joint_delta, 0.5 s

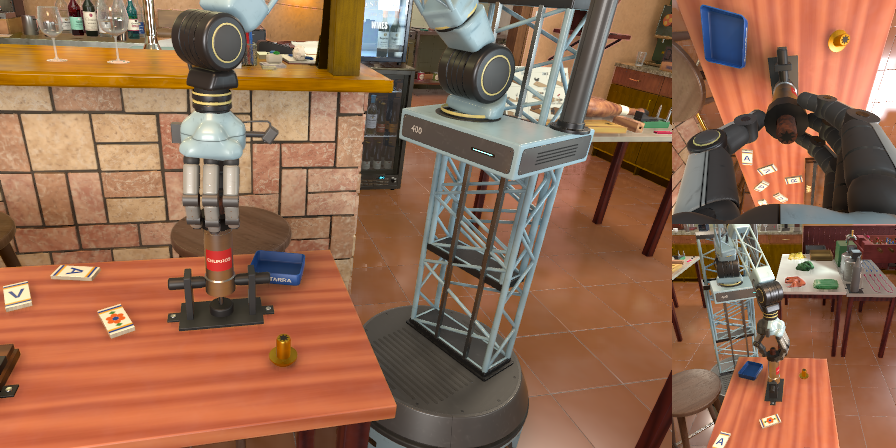R joints 7 38 16 97 -13 46 -45, 754 51 215, 1 0 -100, 51 86 1, 52, tips 0 -35 175, 30 25 176, 0 40 178, -30 27 176. Torso joints 554. Camera 1057 772 570, -55 -71 -43, -80 59 6

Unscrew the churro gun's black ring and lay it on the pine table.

R593526632494387528044485t500520494i500498500m500481496r500495499
